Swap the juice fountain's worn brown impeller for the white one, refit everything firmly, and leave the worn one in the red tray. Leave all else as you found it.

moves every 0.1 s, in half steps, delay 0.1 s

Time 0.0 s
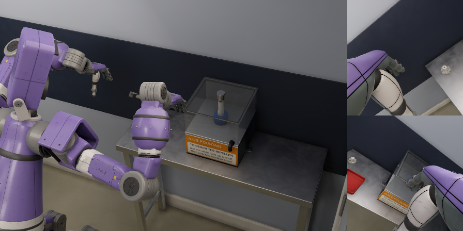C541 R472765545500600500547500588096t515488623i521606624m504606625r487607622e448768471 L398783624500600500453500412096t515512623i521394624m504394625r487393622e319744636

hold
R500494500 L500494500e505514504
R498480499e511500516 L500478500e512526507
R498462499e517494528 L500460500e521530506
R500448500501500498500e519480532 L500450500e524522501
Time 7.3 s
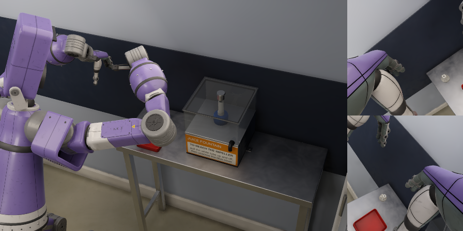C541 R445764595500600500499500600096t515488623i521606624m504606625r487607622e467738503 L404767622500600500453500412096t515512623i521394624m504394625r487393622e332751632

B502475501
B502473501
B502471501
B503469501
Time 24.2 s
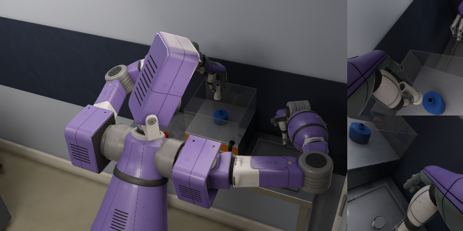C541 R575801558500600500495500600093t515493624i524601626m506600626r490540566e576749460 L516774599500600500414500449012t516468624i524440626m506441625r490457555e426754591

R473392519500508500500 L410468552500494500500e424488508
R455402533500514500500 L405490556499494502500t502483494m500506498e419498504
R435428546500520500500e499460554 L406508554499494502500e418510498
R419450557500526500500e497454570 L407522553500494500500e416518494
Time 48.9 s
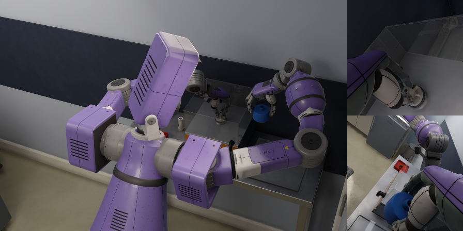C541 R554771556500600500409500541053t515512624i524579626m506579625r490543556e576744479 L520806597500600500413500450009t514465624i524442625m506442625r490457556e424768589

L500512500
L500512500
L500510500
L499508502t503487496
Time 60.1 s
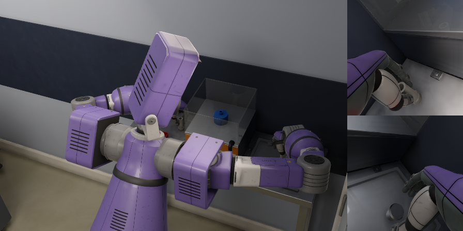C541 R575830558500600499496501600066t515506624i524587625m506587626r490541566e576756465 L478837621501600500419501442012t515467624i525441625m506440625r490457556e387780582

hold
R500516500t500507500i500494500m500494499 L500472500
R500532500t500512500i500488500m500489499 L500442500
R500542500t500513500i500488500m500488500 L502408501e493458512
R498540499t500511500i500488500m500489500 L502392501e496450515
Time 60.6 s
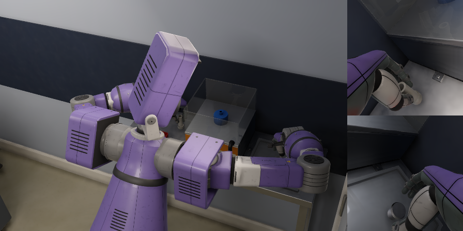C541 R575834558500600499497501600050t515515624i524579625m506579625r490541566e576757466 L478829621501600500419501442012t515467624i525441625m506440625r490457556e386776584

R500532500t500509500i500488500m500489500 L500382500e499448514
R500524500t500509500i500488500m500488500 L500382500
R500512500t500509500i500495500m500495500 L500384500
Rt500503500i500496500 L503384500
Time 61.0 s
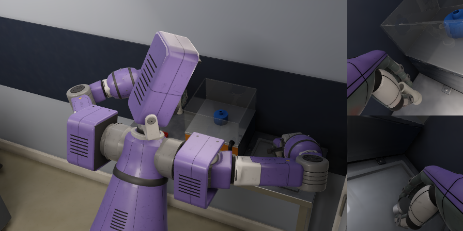C541 R575840558500600499496501600026t515525624i524566626m506567625r490541566e576759468 L478808621501600500419501442012t515467624i525441625m506440625r490457556e386768586

Rt500503499i499497499m500497499 L508384496
Rt501512496i498492497m500492497r500500498 L517388491e531450516
Rt502522492i498487495m500488495r500500497 L537400481500502500500e547446518
Rt503524492m499488495r500500497 L560410468500504500500
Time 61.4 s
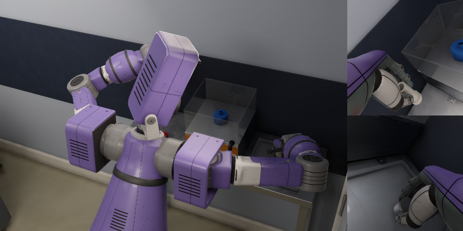C541 R575841558500600500496500600022t515527624i524563625m506565625r490541566e576759468 L479784620501600500419501442012t515467624i525441625m506440625r490457556e390759589

Ri498487496m499487495r500500497 L578436457499506502500
Rr500500497 L590458448500506500500
Rr500500497 L598480444500508500500
Rt503524492m500488496r500501497 L600496445500508500500
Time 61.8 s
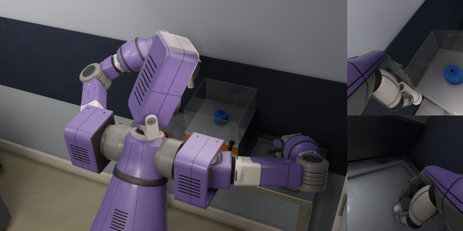C541 R575841558500600500496500600020t515528624i524562625m506564625r490541561e576759468 L494770611501600500417500445012t515467624i525441625m506440625r490457556e405750592

L598516447500506500500e581494496
Rr500501497 L592538449501506498500
L569568459
Rt502523492i498488496m500489495r500501498 L546592472i496516494m500510496
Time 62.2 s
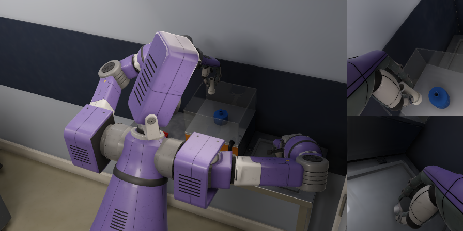C541 R575841558500600500496500600020t515528624i524562625m506564625r490542558e576759468 L514772600500600500414500449012t515467624i525441625m506440625r490457556e422749591

L522590487500502500500
Rt502522493i498489497r500501499 L506570495
L500540500
L499514502
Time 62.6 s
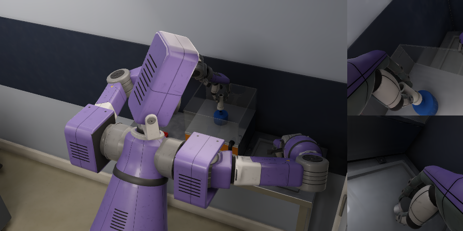C541 R575841558500600500496500600020t515528624i523562625m507564625r490543556e576759468 L521790596500600500413500450012t514467624i524442626m506440625r490457556e426760590

Rt502521493
Rm499490496
Rt502520493i499490496 L500500500
Rt502520494 L502502501
L505504504
Rt502522493i498490497 L503508502
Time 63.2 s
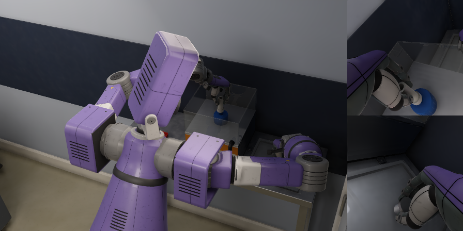C541 R575841558500600500496500600020t515528624i524562625m506564625r490543556e576759468 L521791597500600500413500450012t514467624i524442626m506440625r490457556e426760590

Rt502523492i498489496m500489495 L503510500
L500512500t504476491i496516493
L500512500
Rt502524492 L500512500
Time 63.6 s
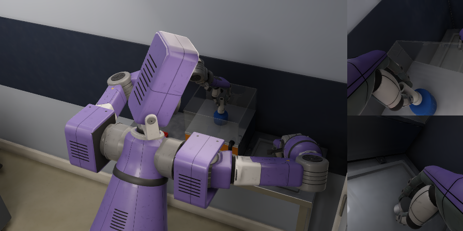C541 R575841558500600500496500600020t515528624i524562625m506564625r490543556e576759468 L521793597500600500413500450012t514467624i524441626m506440625r490457556e426761590

Ri498488497 L500512500
L500512500
Ri498488496m499488495 L500512500
Rt502522493i498489496m499489496 L500516500e494504501
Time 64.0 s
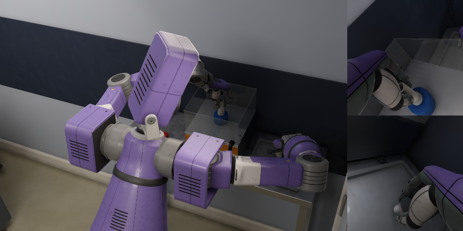C541 R575841558500600500496500600020t515528624i524562625m506564625r490543556e576759468 L521795597500600500413500450012t515468624i523441626m506441625r490457556e426762590

L499520502e496502502
Rt502521493m500490496 L499522502
L499526502
Ri498490497 L499528502i498514494m500508497
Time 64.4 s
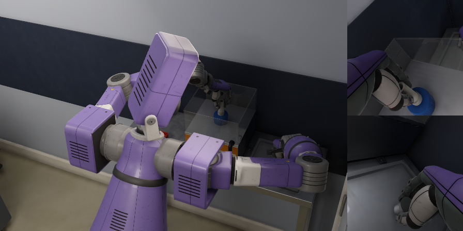C541 R575841558500600500496500600020t515528624i524562625m505564625r490543556e576759468 L521796597501600500413501451012t515469624i522442625m506442624r490457556e426762590

L499528502t503474490i499512496m500509496
hold
hold
hold
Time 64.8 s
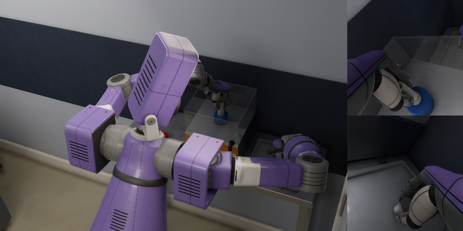C541 R575841558500600500496500600021t515528624i523562625m506564625r490543556e576759468 L521797597501600500413501450012t515469624i524443625m506442624r490457556e425763590

L499520502
L499518502
L499516502
hold
L499514502
hold
L499512502
L499510502
hold
L500508503
hold
L499506502
L499504502
hold
L500502503
hold
L500500500
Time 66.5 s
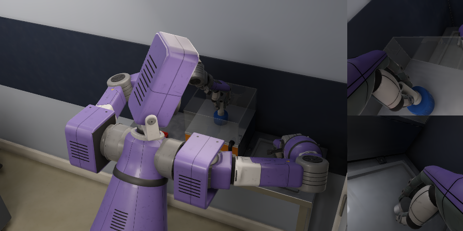C541 R575841558500600500496500600021t515528624i523562625m506564625r490543556e576759468 L521797597500600500413500450012t515469624i524443625m506442624r490457556e426762590

hold
L500498503
L500496503
hold
L500496500
Li497513494
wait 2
R500472500e501484496 L500494503t501484495i499508497m500506497
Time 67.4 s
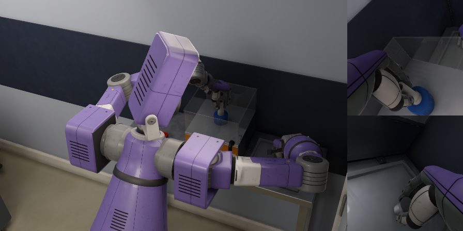C541 R575841558500600500496500600021t515528624i523562625m506564625r490543556e576759468 L521797597500600500413500450012t515469624i523442625m506442624r490457556e426762590

R500440500 Lt500497500i500501500m500501500
R500404503 Lt500501500i500499500m500499500
R498390499t501519494i499489496 Lt500501499i500498500m500498500
R500378500500498500500 Lt500501499i500498500m500498500
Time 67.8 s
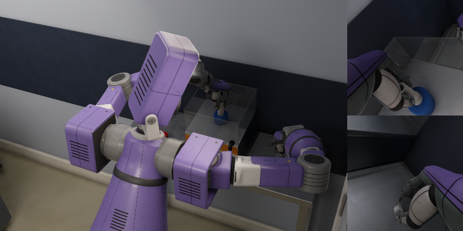C541 R575827558501600500497500600020t515528624i523563626m506564625r490543556e576755465 L521796597500600500413500450016t515472625i524441625m506441624r490457556e426762590

R500382500 L498496499t500501499i500497500m500497500
R500382503 L500474497t500505500i500491500m500492500r500501503
R499380502 L500446500t500510500i500486500m500487501r500502506
R500380500e500472500 L498418499t500514500i500483500m500483501r500503507
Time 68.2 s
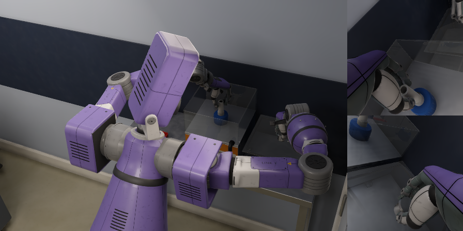C541 R575803558501600500496500600020t515528624i524562625m506564625r490543556e576751460 L521792597500600500413500450026t515475624i524434625m506435624r490458558e426761590

R499380502e500468507 L491402498500500500500t500512500i500486500m500486501r500501505e504468501
R494382505e499468517 L470402500t500507500r500500504e486448505
R482390511e502472527 L443420502e458452509
R453412532498498499500e501466546 L415440506r500500502e428466508
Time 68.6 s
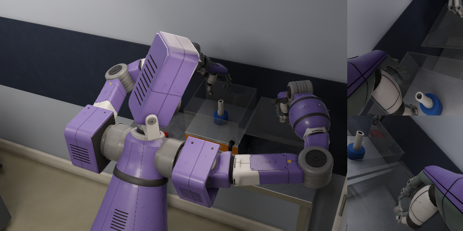C541 R574776559500600500496500600020t515528624i524562625m506564625r490543556e576744463 L515771597500600500413501450056t515489624i524418625m506418626r490459565e423749591

R424448553e499464564 L398472505e412496506
R408478565496500499500e496468575 L390494506e399508501
R405492566e492470580 L391500505
R402498566497500498500e487474586 L389502504
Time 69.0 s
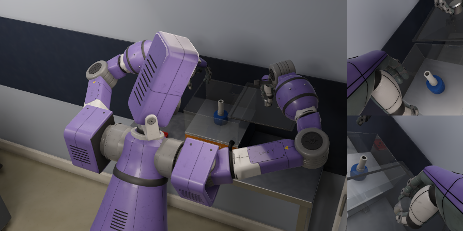C541 R559769569501600497495503600020t515528624i524562625m506564625r490543556e575738473 L497767598501600500413501450056t515489624i524418625m506418626r490460566e409749592

R402500566497500498500e481470588 L388504502
R403498565e474474591 L389502504
R402498566497500500500e467470590 L388500505
R406502564 L391502505
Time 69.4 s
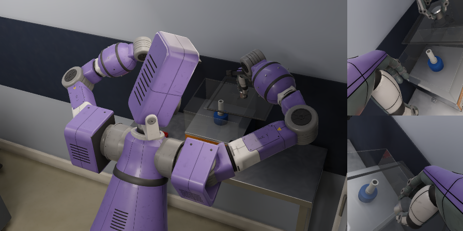C541 R539769583502600495495505600020t515528624i524562625m506564625r490543556e572732492 L473768599501600500413501450056t515489624i524418625m506418626r490460566e386751588

R410504562498500499500 L396500504
R432522546 L410502502
R459536527 L433500502
R487530510500500500500t502520494 L464500501
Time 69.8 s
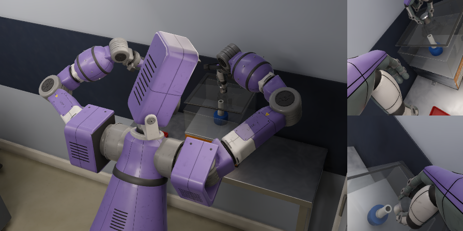C541 R522772594503600493495507600020t515528624i524562625m506564625r490543556e563729509 L453768600501600500413501450056t515489624i524418625m506418626r490460566e367752578

hold
hold
hold
R499512502
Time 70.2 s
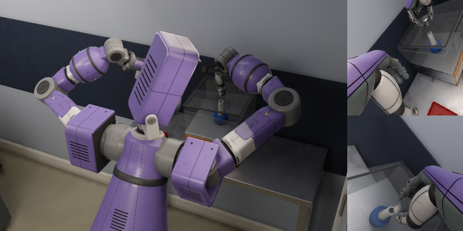C541 R521775595503600493495507600020t515528624i524562625m506564625r490543556e563731511 L450768600500600500413500450056t515489624i524418625m506418626r490460566e363752575

R498522503
R498522503e499500502
R498512503e500500500
R495504506e496498505
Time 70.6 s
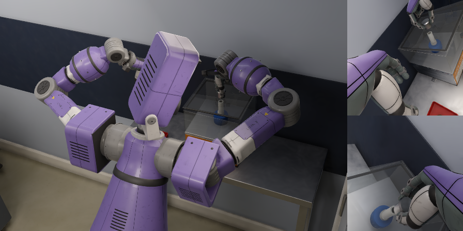C541 R521779596503600493495507600020t515528624i524562625m506564625r490543556e563732512 L450768600500600500413500450056t515489624i524418625m506418626r490460566e363752575

R496502509e496504509
R496504512502502501500e494504511
R497504510e498506506
R499508502506500502500e505504494
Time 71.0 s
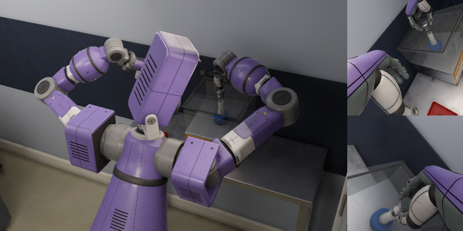C541 R520780598502600494496506600020t515528624i524562625m506564625r490543556e562732513 L450768600500600500413500450056t515489624i524418625m506418626r490460566e363752575

R500512497509498502500t503522493
R501512496509500502500
R499508494506500502500
R501504496
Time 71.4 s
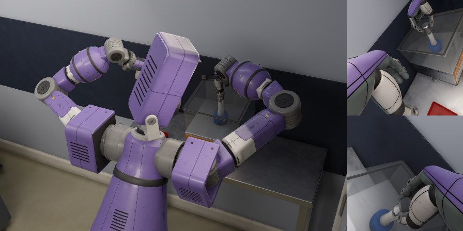C541 R520782597501600500496501600020t515527624i524562625m506563625r490543556e564734511 L450768600500600500413500450056t515489624i524418625m506418626r490460566e363752575

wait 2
R500502500t502517495i498492497m500492497
R500500500t501506499i499497499m500497499
Rt500499500i500501500m500501500
Rt500499500i500501500m500501500
Rt500498500i500502500m500502500
Rt500498500i500502500m500502500
R500498500t500495500i500507500m500506500r500499502
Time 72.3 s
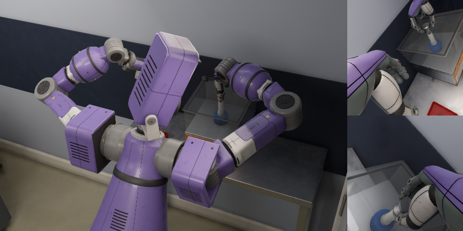C541 R520783597501600500496500600025t515525624i524565625m506566625r490543556e564734510 L450768600500600500413500450056t515489624i524418625m506418626r490460566e363752575

R500492500t500490500i500512500m500511500r500499505
R500474500t500486500i500516500m500515500r500497506
R501452498t500483500i500517500m500517500r500498506
R507430488t500488500i500513500r500499505
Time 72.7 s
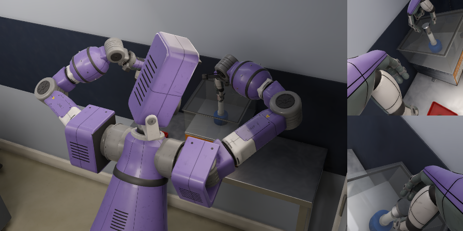C541 R520779597501600500496500600052t515513624i524579625m506580625r490541561e564733510 L450768600500600500413500450056t515489624i524418625m506418626r490460566e363752575

R514422475t500494500
R530438450r500500502e519476449
R546468427e532492424
R555490414r500500501e538508411
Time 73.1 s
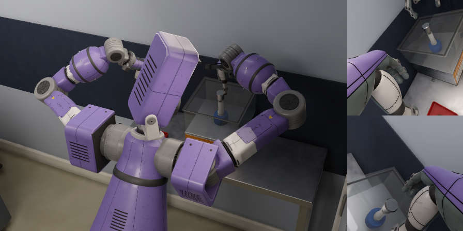C541 R525766590501600500496500600070t515504624i524589625m506589625r490540565e565728505 L450768600500600500413500450056t515489624i524418625m506418626r490460566e363752575

R557500412e536520407
R553500414e529524409
R554500413e523524404
R554502413
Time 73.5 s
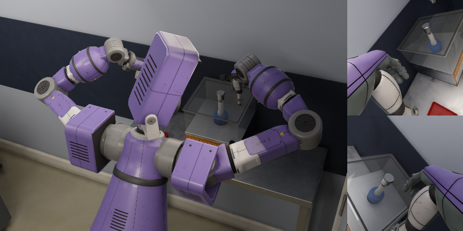C541 R536765571501600501496500600070t515504624i524589625m506589625r490540566e573731485 L450768600501600500413500450056t515489624i524418625m506418626r490460566e363752575

R551502416
R543500430
R532500449
R518500473497502500500
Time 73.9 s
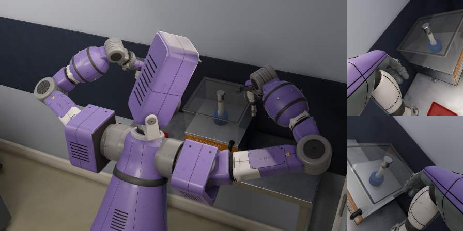C541 R546765555501600501496499600070t515504624i524589625m506589625r490540566e575738466 L450768599500600500413500450056t515489624i524418625m506418626r490460566e363752575

hold
hold
R500500500
hold
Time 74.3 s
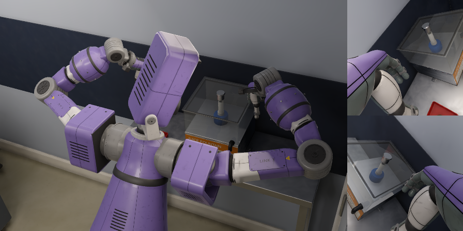C541 R547765553500600500496500600070t515504624i524589625m506589625r490540566e575739463 L450768600500600500413500450056t515489624i524418625m506418626r490460566e363752575

hold
hold
hold
hold
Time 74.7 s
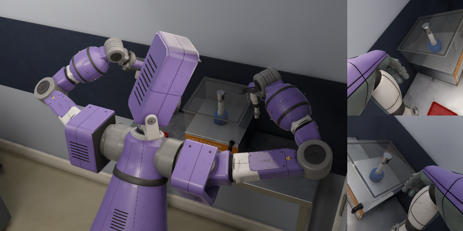C541 R547765553500600499496501600070t515504624i524589625m506589625r490540566e575739463 L450768600500600500413500450056t515489624i524418625m506418626r490460566e363752575

hold
hold
hold
hold
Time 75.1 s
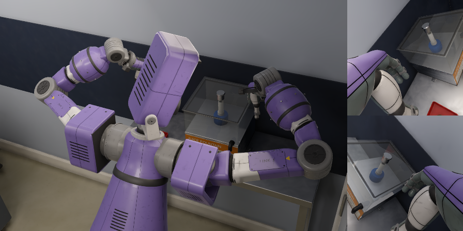C541 R547765553500600499497501600070t515504624i524589625m506589625r490540566e575739463 L450768600500600500413500450056t515489624i524418625m506418626r490460566e363752575

done
